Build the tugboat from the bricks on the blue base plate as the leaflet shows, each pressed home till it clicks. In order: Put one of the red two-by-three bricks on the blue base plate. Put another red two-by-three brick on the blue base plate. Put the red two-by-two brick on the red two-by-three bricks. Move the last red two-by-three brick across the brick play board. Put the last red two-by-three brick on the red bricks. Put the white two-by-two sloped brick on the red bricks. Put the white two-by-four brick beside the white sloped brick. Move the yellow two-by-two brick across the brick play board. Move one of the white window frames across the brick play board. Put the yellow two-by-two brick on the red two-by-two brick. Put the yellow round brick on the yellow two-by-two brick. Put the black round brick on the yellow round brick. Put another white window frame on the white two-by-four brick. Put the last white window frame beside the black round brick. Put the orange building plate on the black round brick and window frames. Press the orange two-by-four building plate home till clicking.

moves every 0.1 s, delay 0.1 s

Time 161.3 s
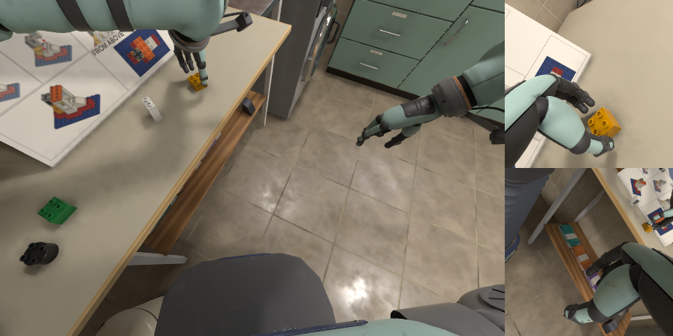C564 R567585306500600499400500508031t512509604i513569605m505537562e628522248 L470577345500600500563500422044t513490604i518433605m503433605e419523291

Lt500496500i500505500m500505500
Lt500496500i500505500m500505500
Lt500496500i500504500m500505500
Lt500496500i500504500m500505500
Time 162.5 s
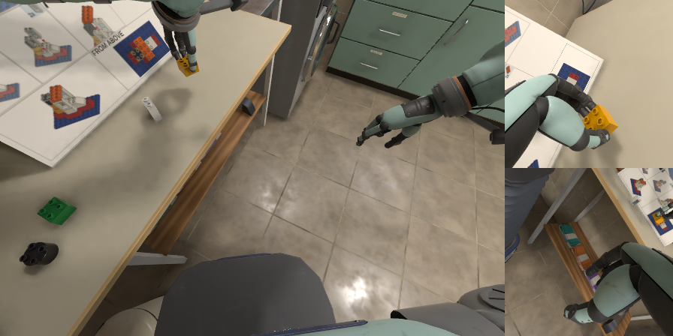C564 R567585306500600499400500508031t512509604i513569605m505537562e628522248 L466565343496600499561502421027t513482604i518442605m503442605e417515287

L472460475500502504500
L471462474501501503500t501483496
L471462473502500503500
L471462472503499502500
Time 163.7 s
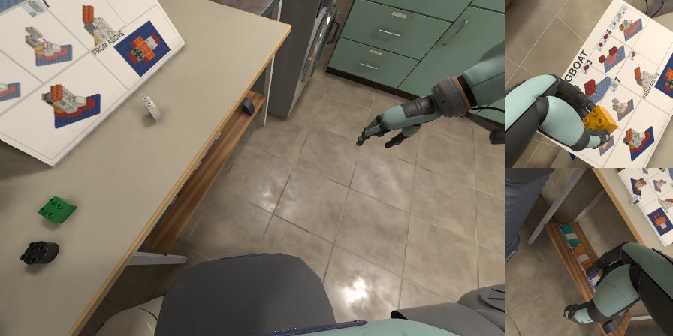C564 R567585306500600499400500508031t512509604i513569605m505537562e628522248 L428517310491599511567514427026t513482604i517443605m503443606e387496247

L454478480499493500500
L451483483498493500500
L449489487497494500500
L448494490496494500500
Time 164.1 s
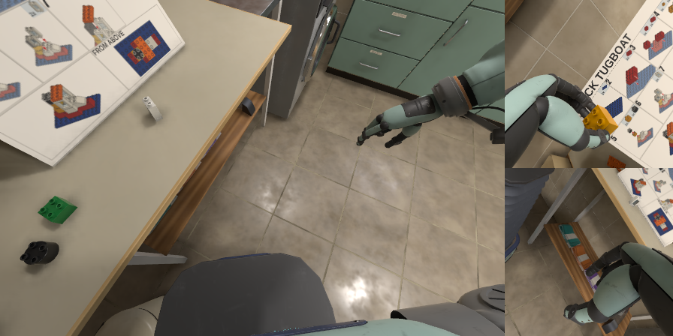C564 R567585307500600499400500508031t512509604i513569605m505537562e628522249 L408507301491599509575513435026t513482604i517443605m503443606e380499236

L447499493496494500500
L447504496495494500500
L447509498494494500500
L448512500495494501500
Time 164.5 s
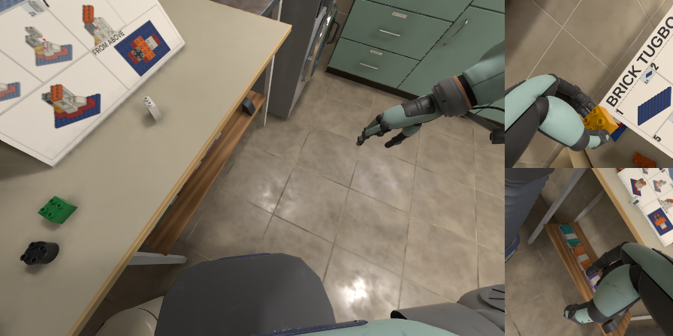C564 R567585307500600499400500508031t512509604i513569605m505537562e628522249 L385507298492600502580507440026t513482604i517443605m503443606e375506230

L450516502495493501500
L451518503494492501500
L451521504495493502500
L452523504496493502500
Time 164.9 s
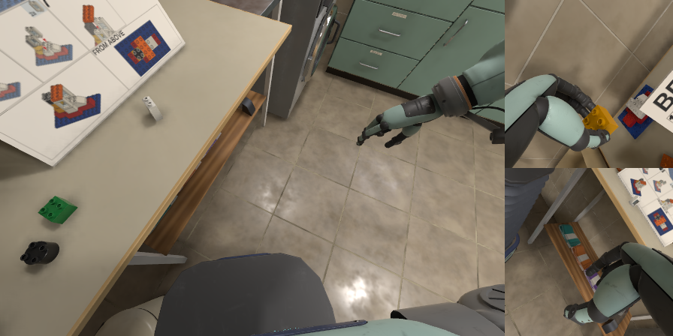C564 R567585307500600499400500508031t512509604i513569605m505537562e628522249 L363514299493599492585502448026t513482604i517443605m503443606e373512229

L454526504497493501500
L458530505498495501500
L464536507500496501500
L471541508502498500500
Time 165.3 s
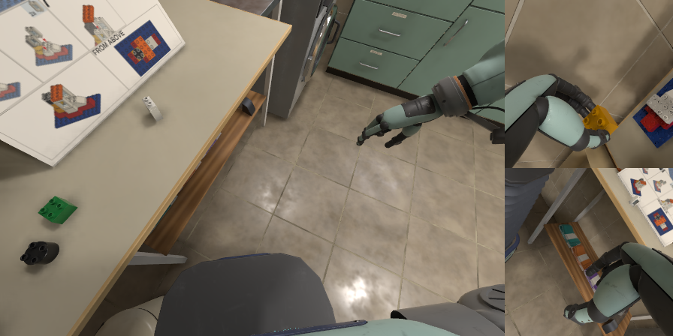C564 R567585307500600499400500508031t512509604i513569605m505537562e628522248 L343526301493599486590500456026t513482604i517443605m503443606e372515229

L483546507505500498500
L494549506506501498500t500483496i500510498m501508497
L503550506507502497500
L508549506507503497500
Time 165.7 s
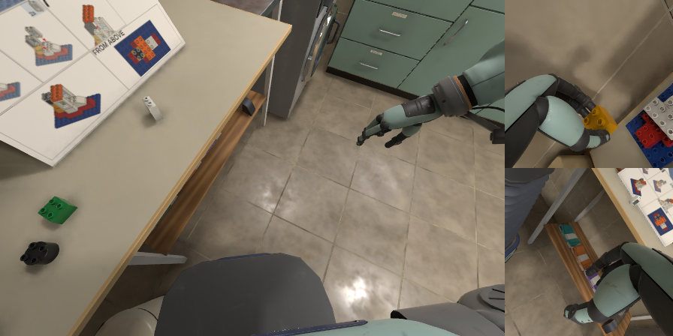C564 R567585306500600499400500508031t512509604i513569605m505537562e628522248 L335544305496599490590500457026t513482604i517443605m503443606e370519226

L508539504506502497500
L507525502504502498500
L504512500502501499500
L502503499501500499500
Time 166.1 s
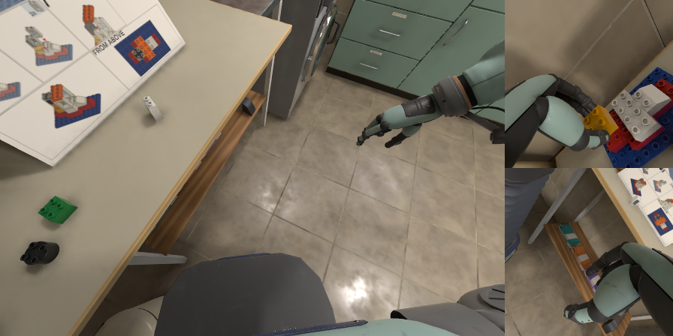C564 R567585307500600499400500508031t512509604i513569605m505537562e628522248 L338564308500600499589500454026t512482604i517443605m504443605e369521222

hold
hold
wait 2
L501498500
hold
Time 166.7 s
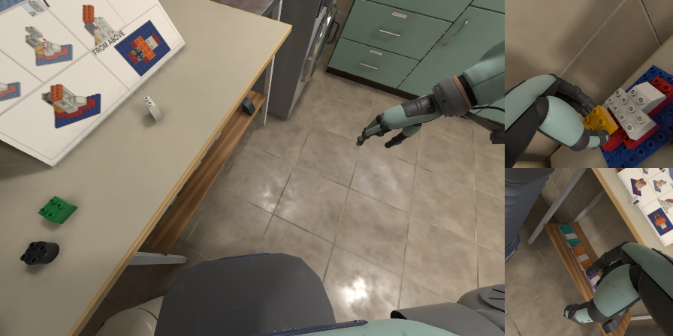C564 R567585307500600499400500508031t512509604i513569605m505537562e628522248 L339565308500600500589499454026t512482604i517443605m504443605e369522222

hold
hold
L499501499501501500500
L498503498502502501500
L498506498
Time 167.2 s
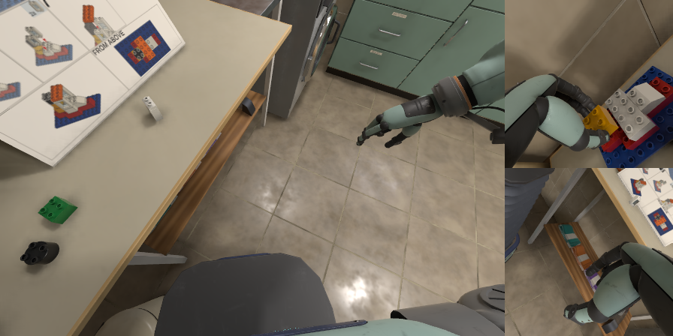C564 R567585307500600499400500508031t512509604i513569605m505537562e628522248 L338566308500600500588500453026t512482604i517443605m504443605e369522222

L499508498t502483496i500509497
L501507499
L501505500
L501504500
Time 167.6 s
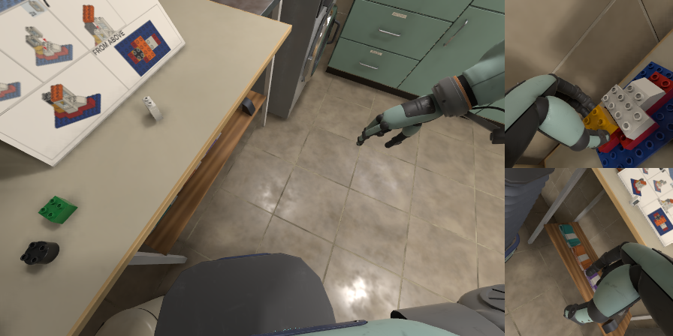C564 R567585307500600499400500508031t512509604i513569605m505537562e628522249 L338569308500600501588501452026t513482605i518443605m504443605e369522221

L501502500
L501501500
L501501500
L501501499
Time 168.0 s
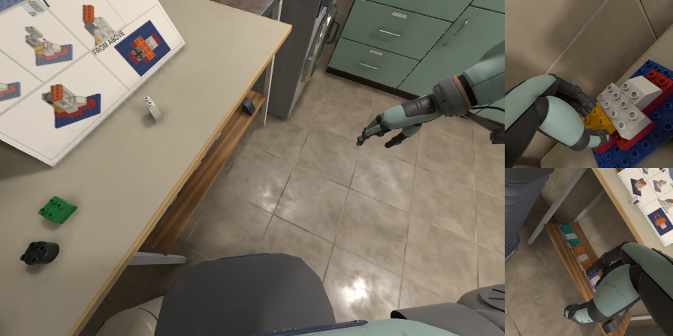C564 R567585307500600499400500508031t512509604i513569605m505537562e628522249 L338571308500600501588501452026t513482605i518443605m504443605e369522221

L501501499
hold
hold
L500501499t502480495i499511497m500509496
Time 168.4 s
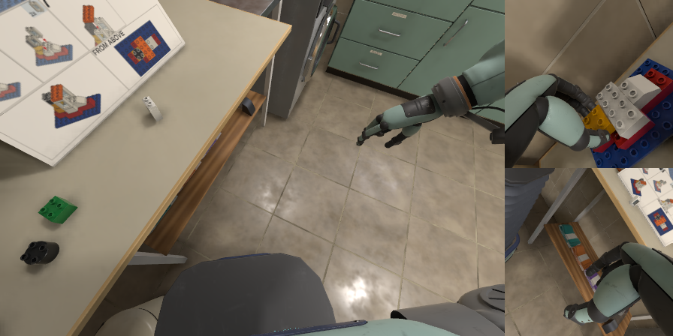C564 R567585307500600499400500508031t512509604i513569605m505537562e628522249 L338572308500600501588501452026t513482605i518443605m504443605e369522222

L500503499t503470489i499518494m500513494
L500504499t503468488
L500505499t503468488i500519493m500514494
L500507499
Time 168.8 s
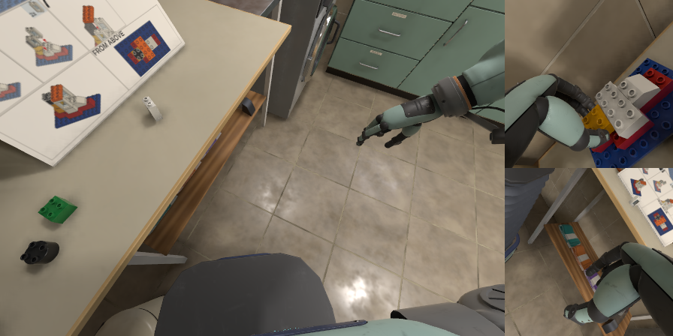C564 R567585307500600499400500508031t512509604i513569605m505537562e628522249 L338572308499600502588501452025t513482604i517444605m504444605e369522222

L500507499
L500506499
hold
hold
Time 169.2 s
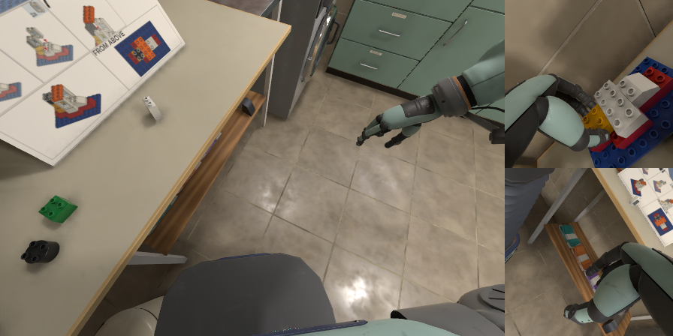C564 R567585307500600499400500508031t512509604i513569605m505537562e628522249 L338573309499600502588501453025t513481604i519443605m503443605e368522222

L500502499t501483496i499510498m500507498
L500499499500500500500t501500500i500501500m500501500
L500499499t500501500i500499500m500499500
Lt500501500i500499500m500499500
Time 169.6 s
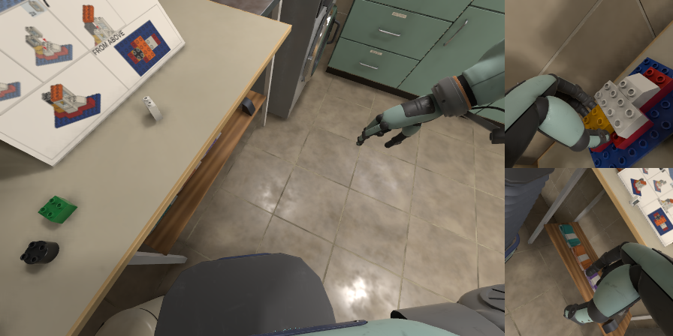C564 R567585307500600499400500508031t512509604i513569605m505537562e628522249 L338572308500600502588501453028t513483605i519443605m503443605e369522222

Lt500501500i500498500m500498500
L500498499t500502500i500497500m500497500
L500497499t500506500i500491500m500492500
L501496499i499493500
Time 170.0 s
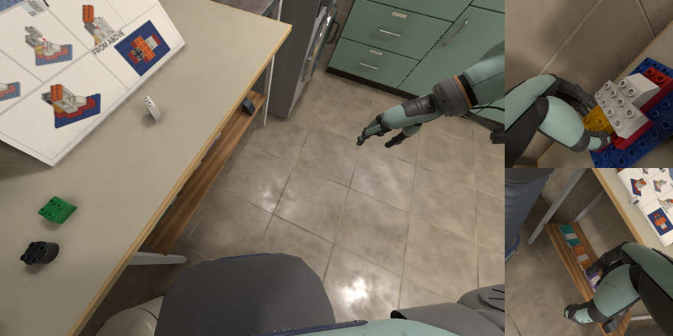C564 R567585307500600499400500508031t512509604i513569605m505537562e628522249 L338573308500600502588501453033t513485605i519440605m503440605e369522222

Lt500503500
L500497499t500500499
Lt500499500
hold
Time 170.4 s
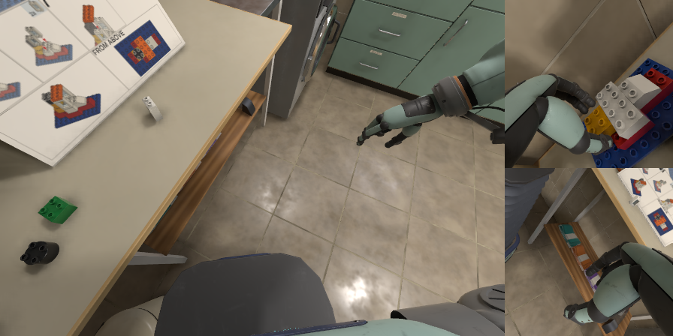C564 R567585307500600499400500508031t512509604i513569605m505537562e628522248 L338572308500600502588501453043t513489604i518434605m503433605e369522221

hold
L501488498501500499500t500505500i500494500m500494500
L501475495502499498500t500507500i500492500m500492500
L500461489503496496500
L499451486503493494500
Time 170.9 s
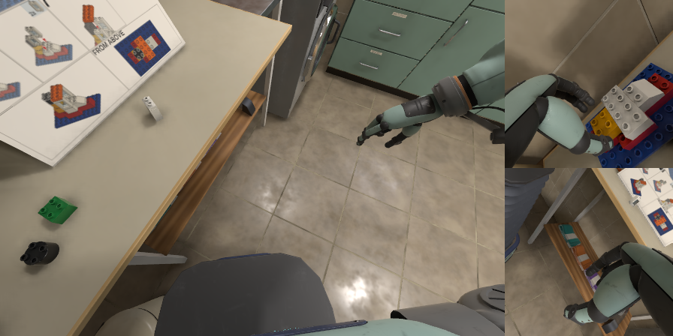C564 R567585306500600499400500508031t512509604i513569605m505537562e628522248 L338567307501600503588501453050t513492604i518429605m503429605e369522220

L499447494502493495500
L500451508499495497500
L506472529496502500500e505488541
L514493546495510501500
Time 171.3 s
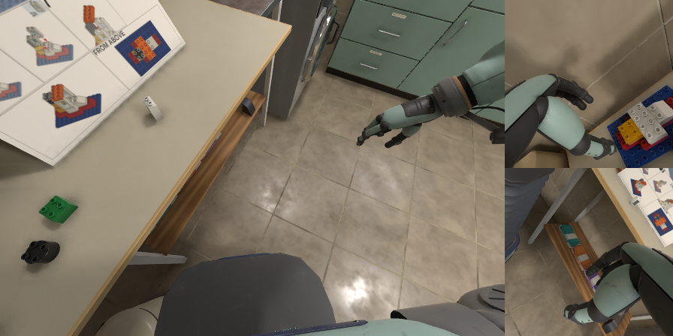C564 R567585307500600499400500508031t512509604i513569605m505537562e628522249 L338546306508599506592495461057t513495604i518426605m503426605e370520223

L518505551496518500500
L519514550497523496500
L519517547501525492500
L521519544505526489500
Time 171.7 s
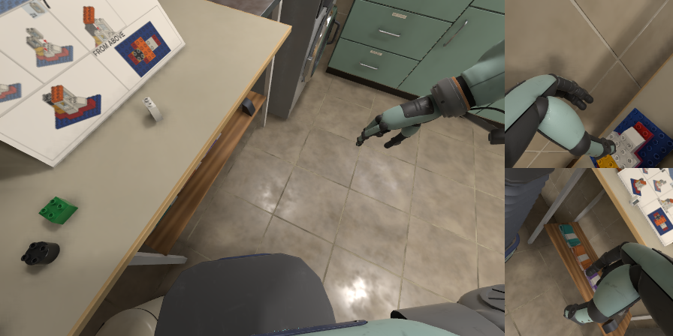C564 R567586307500600499400500508031t512509604i513569605m505537562e628523248 L345547327511599497580489441057t513495604i518426605m503426605e374517243

L523520537512525488500
L526520531517523487500
L532517526519522487500
L538515524518522488500
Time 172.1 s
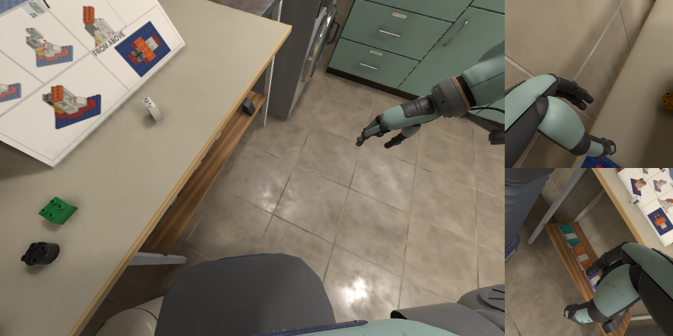C564 R567586307500600499400500508031t512509604i513569605m505537562e628522248 L356556345529596504550488414057t513495604i518426605m503426605e376523252

L537522523512524490500
L533529522507525493500
L521527517503520496500
L510519509500513499500e516523529
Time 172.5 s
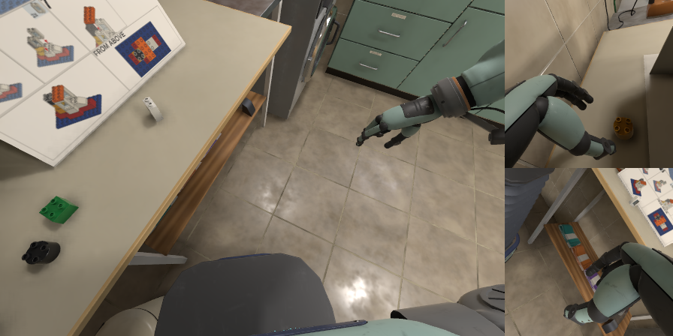C564 R567586307500600499400500508031t512509604i513569605m505537562e628522249 L372565356545589507515500401057t513495604i518426605m503426605e377532260

L504509501500507500500e510514516
L501503498
hold
hold
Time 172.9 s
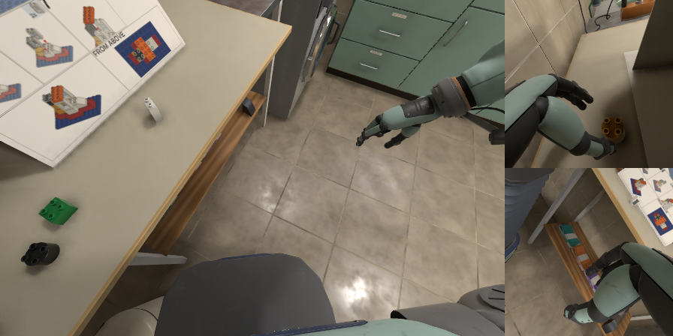C564 R567586307500600499400500508031t512509604i513569605m505537562e628522248 L375571358547588501502500400057t513495604i518426605m503426605e381538267

hold
hold
L504503498t500494500i500505500m500505500
L507509497e497510498
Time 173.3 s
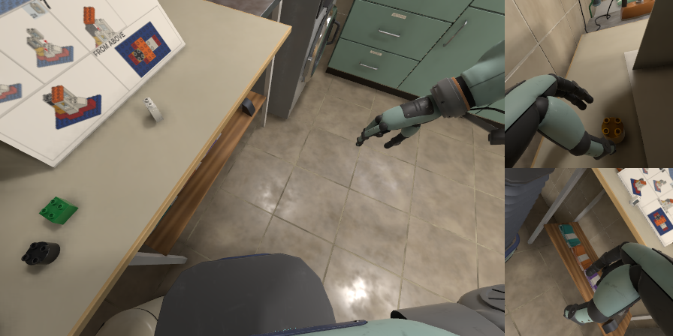C564 R567586307500600499400500508031t512509604i513569605m505537562e628523248 L374571358547588501502500400057t513495604i518426605m503426605e381538267

L507512497i500505500m500505500e497514499
L508514498t500495500i500505500m500505500e498513500
L508512499t500496500i500505500m500505500e499510500
L507509499t500496500i500505500m500505500e499506501
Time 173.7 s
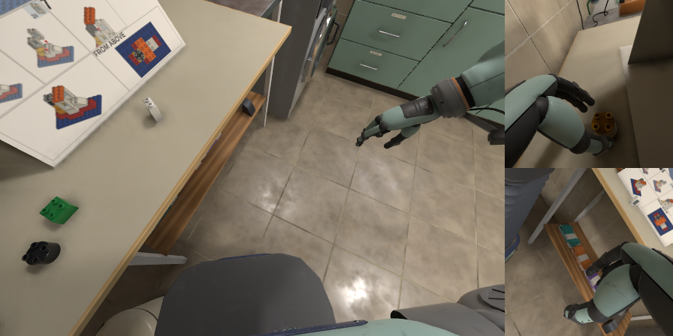C564 R567586307500600499400500508031t512509604i513569605m505537562e628523249 L378577358547588501502500400045t513489605i518432605m503431605e379543265

L504505498t500496500i500505500m500505500
Lt500496500i500505500m500505500
Lt500496500i500505500m500505500
Lt500496500i500505500m500505500
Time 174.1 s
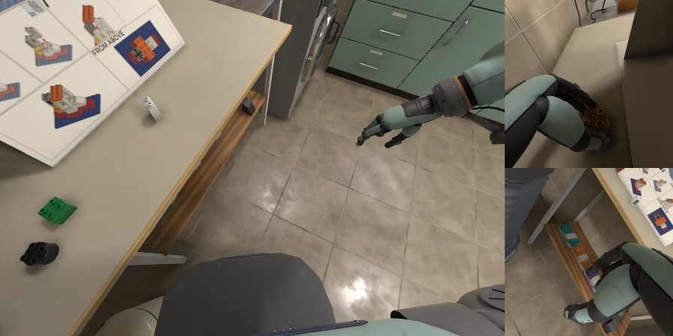C564 R567585306500600499400500508031t512509604i513569605m505537562e628522248 L379579357547588501502500400034t513484605i518438605m503437605e378544263

Lt500496500i500505500m500505500
L501498499500501500500t500501500i500505500m500505500
Lt500497499i500502499m500501499
Lt500490498i499505498m500501499
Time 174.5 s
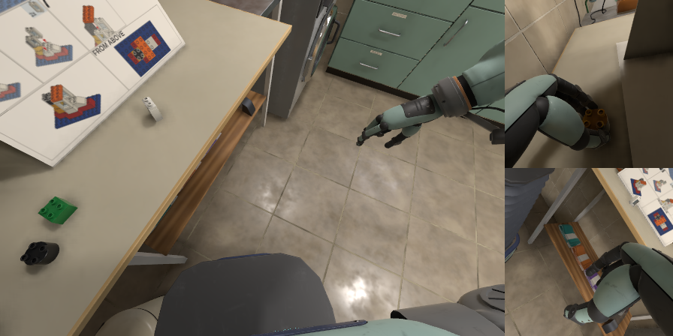C564 R567585306500600499400500508031t512509604i513569605m505537562e628522248 L379579357547588501502500400028t513482605i518442606m503442605e378544264

L500497498500499500500t501482496i499507498m500502499
L499488498500498500500t501482496i499509498m500504499
L496479495500495500500t501486497
L484475485500487499500t501490498i500508498
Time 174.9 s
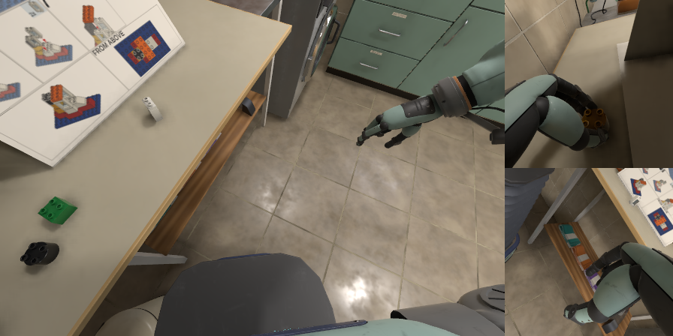C564 R567585306500600499400500508031t512509604i513569605m505537562e628522248 L379577357547588501503500400026t513480604i518442605m503442605e378543263

L472475475501479499500
L465478468501476499500t501489498i500509498
L463482464500477499500t501487497
L464483463500477500500t501485496i499510497m501506498
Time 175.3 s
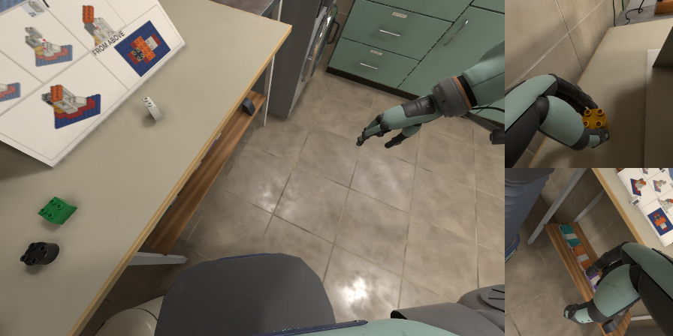C564 R567585306500600499400500508031t512509604i513569605m505537562e628522248 L370569350546588513526500403026t513481604i518442605m503442605e371535248

L466481464500477501500t501489497i499507498m501504498
L468477464500476501500m500504499
L470472465500475500500
L472468467501474500500t501487497i500508498
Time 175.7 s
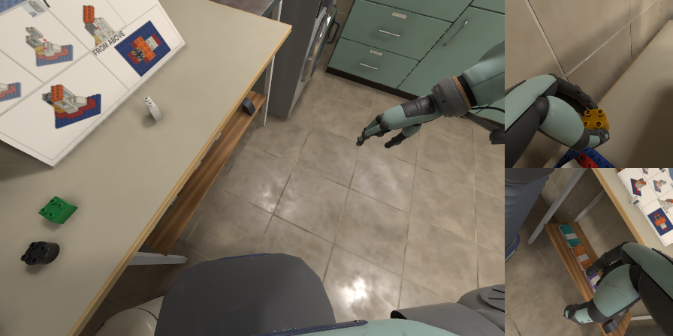C564 R567585307500600499400500508031t512509604i513569605m505537562e628522248 L352560333537588530562501422026t513481604i518443605m504442605e369525229

L473466469501473501500t501485497i500509498m501505499
L476467467501473502500t502484496i499511497m501506498
L480474465501474502500
L488498469500476501500
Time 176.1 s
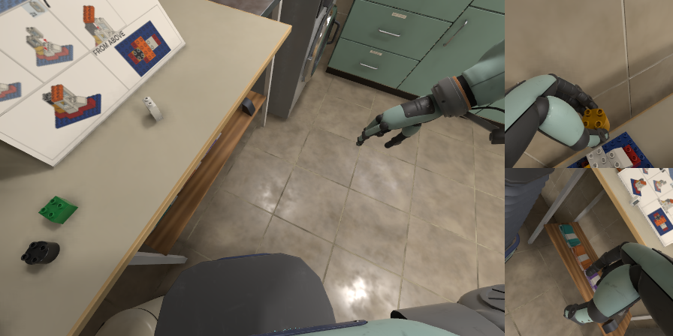C564 R567585307500600499400500508031t512509604i513569605m505537562e628522249 L339546320520588544588503453026t513480604i518443605m504442605e370519217

L496525476498478500500
L504539484498479498500
L509541490499480497500t501486497i500510498
L508532494500484497500t501484496i500511497
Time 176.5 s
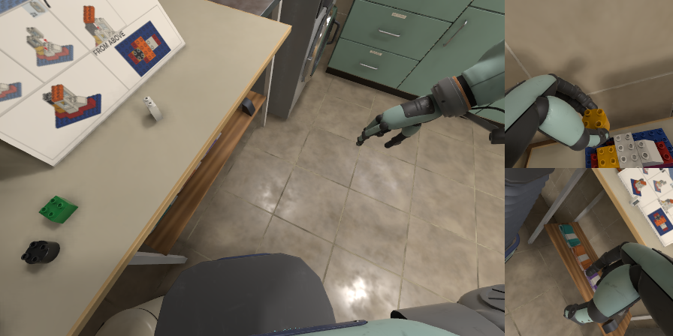C564 R567585307500600499400500508031t512509604i513569605m505537562e628522249 L336554309504588547599503486025t513480604i517443605m504442605e372515211

L506521497500488498500t501487497i500509498m500505499
L504510498t500489498i499507498m500504499
L501502498500498499500
hold
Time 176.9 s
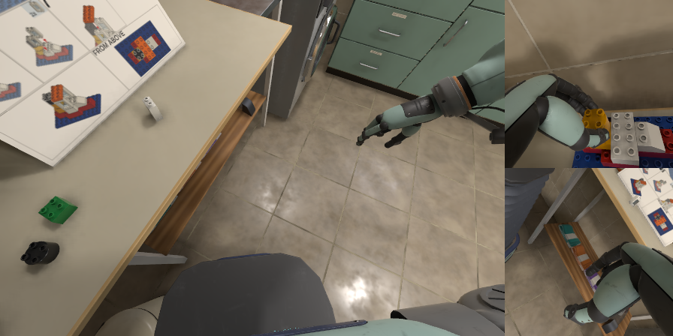C564 R567585307500600499400500508031t512509604i513569605m505537562e628522249 L339564308498588547600501504026t513481604i518443605m503442605e372516214

hold
L500500500496499500500
L500501501493498501500
L500502501495499501500
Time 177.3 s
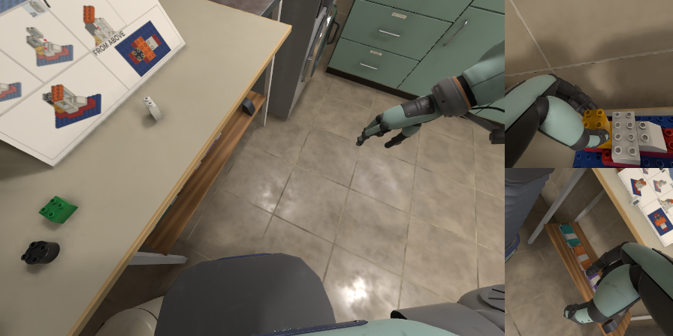C564 R567585307500600499400500508031t512509604i513569605m505537562e628522249 L339565308498589545600500505026t513481604i517443605m503442605e371517215

L500503500498500500500
hold
hold
hold
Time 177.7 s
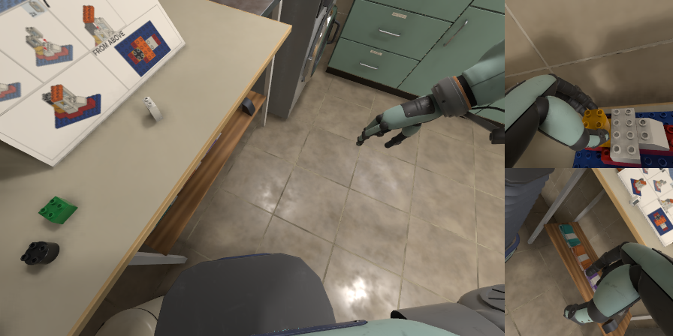C564 R567585307500600499400500508031t512509604i513569605m505537562e628522249 L338566308497591541600501506026t513481604i517443605m503442605e371518217

hold
L500500499
hold
L501500499
L501501499
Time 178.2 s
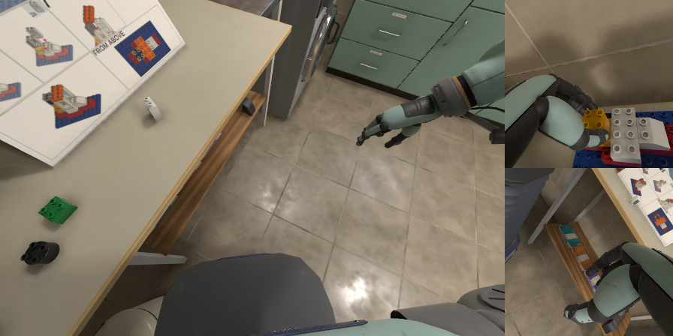C564 R567585307500600499400500508031t512509604i513569605m505537562e628522249 L338567308497591541600501506026t513481604i517443605m503442605e371518217

L500501499
L500501499
hold
Lt501487497i500508498m500504498
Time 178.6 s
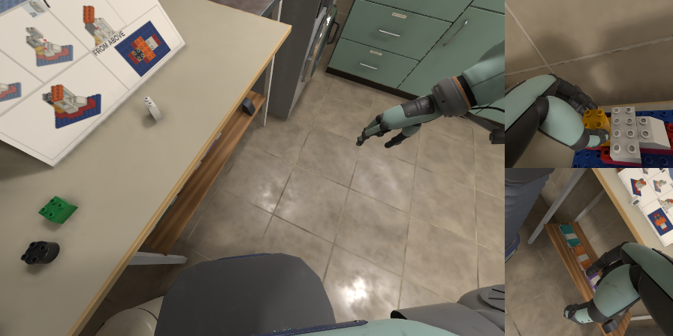C564 R567585307500600499400500508031t512509604i513569605m505537562e628522249 L338568308497591541600501506026t513481604i517443605m503442605e370518217

Lt501485496i500509498m500505498
Lt502483496i500510497
Lt502480495i499512497m500506498
L500501499t503471489i499519493m501510496
L500502499t503469488
L500504499t503469487i499521492m501512496
L499505500
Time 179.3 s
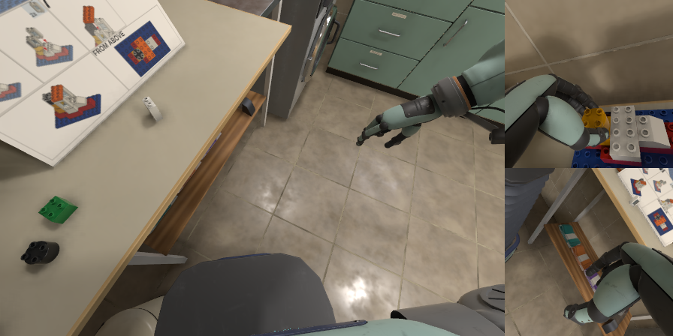C564 R567585307500600499400500508031t512509604i513569605m505537562e628522249 L338568308497591541600501506024t514480604i519443605m504443605e370518217

L499506500
L499507501
hold
hold
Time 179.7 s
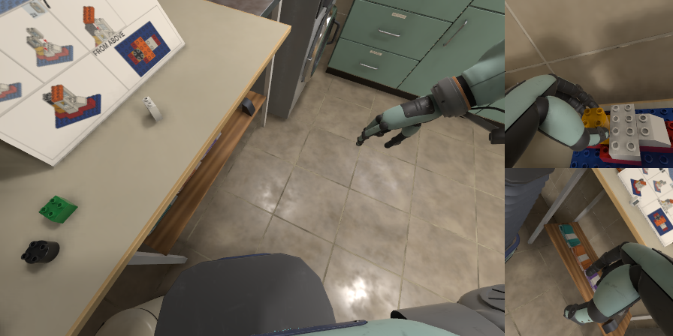C564 R567586307500600499400500508031t512509604i513569605m505537562e628523249 L338569308496591541600501506024t514480604i520444605m504443605e370519218

L500502500t501484496i498510497m500506498
L500499499500500500500t499500500i500501500m500501500
L500499499t500501500i500499500m500499500
L501499499t500501500i500499500m500498500
Lt500501500i500498500m500498500
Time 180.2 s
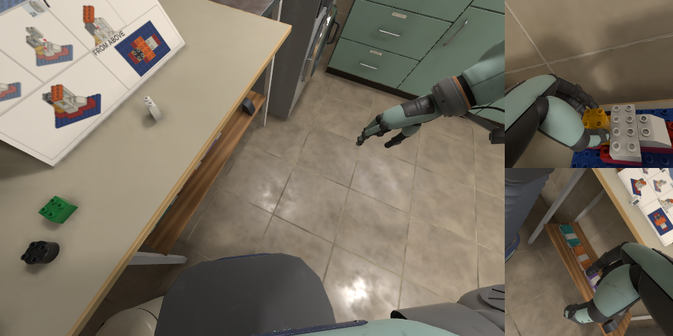C564 R567585307500600499400500508031t512509604i513569605m505537562e628522249 L338569308496591541600501506027t514482604i520443605m504442605e370518217

L501498499t500502500i500498500m500497500
L501497499t500507500i500492500m500492500
L500496499t499506500i499493500
L500496499t499504500i498495500m500496500
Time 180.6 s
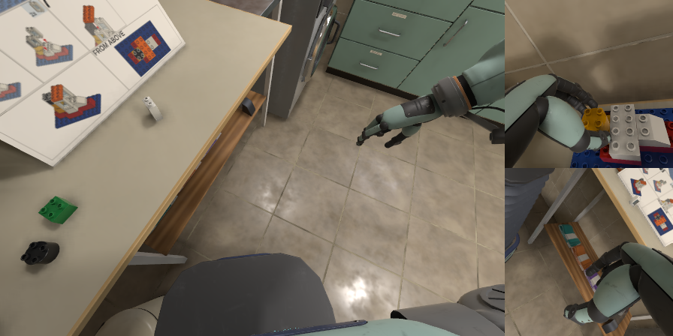C564 R567585307500600499400500508031t512509604i513569605m505537562e628522249 L339568308496591541600501506037t514486604i520437605m504436605e371518217

Lt499501500
hold
L500498499
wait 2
L501489499t500502500i500497500m500497500
